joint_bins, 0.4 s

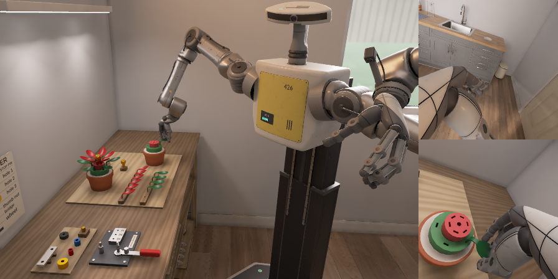R joints 57 116 -120 109 -144 41 -50, 176 -723 139, -5 0 -100, 10 -100 -1, 16, tips 15 31 135, 26 78 136, 6 48 125, -13 68 132. L joints 2 75 48 130 -113 100 -72, 457 450 547, 68 -37 -63, -37 -92 13, 104, tips 9 10 133, 25 -112 135, 6 -113 135, -11 -113 131. Torso joints 827. Base. Camera 986 729 785, -56 -74 -37, -80 60 2

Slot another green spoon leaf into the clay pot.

128 128 128 128 128 128 128 52 128 126 128 128 128 127 128 128 128 129 129 127 128 128 128 128 128 128 128 255 128 128 128 128 128 128 128 128 128 128 128 128 128 128 128 128
